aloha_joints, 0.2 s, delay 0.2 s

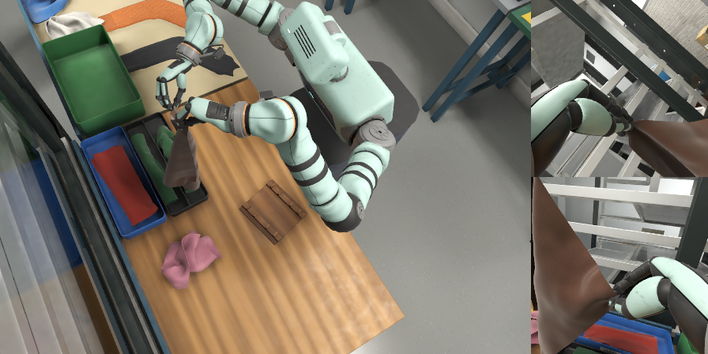R joints 126 75 -66 115 84 -64 116, 599 -52 1090, 31 66 -69, 94 -9 34, 0, tips 12 39 102, 17 46 105, 4 45 104. L joints 128 61 -39 82 105 -83 43, 623 92 1244, 49 -35 -80, -62 50 -60, 0, tips 13 -38 105, 18 -42 106, 3 -35 103. Torso joints 73. Base. Camera 741 506 1938, -27 -31 -91, -87 49 8
[2.236, 1.061, -0.686, 1.428, 1.840, -1.441, 0.748, 0.00, 0.013, -0.038, 0.105, 0.018, -0.042, 0.106, 0.003, -0.035, 0.103, 2.197, 1.303, -1.144, 2.005, 1.472, -1.115, 2.029, 0.00, 0.012, 0.039, 0.102, 0.017, 0.046, 0.105, 0.004, 0.045, 0.104, 0.073, 0.000, 0.000, 0.000]

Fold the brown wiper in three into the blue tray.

[2.233, 1.030, -0.733, 1.418, 1.726, -1.424, 0.817, 0.00, 0.016, -0.060, 0.094, 0.016, -0.025, 0.097, 0.004, -0.031, 0.101, 2.238, 1.292, -1.167, 1.895, 1.537, -1.194, 1.861, 0.00, 0.015, 0.053, 0.095, 0.017, 0.033, 0.099, 0.004, 0.041, 0.102, 0.073, 0.000, 0.000, 0.000]
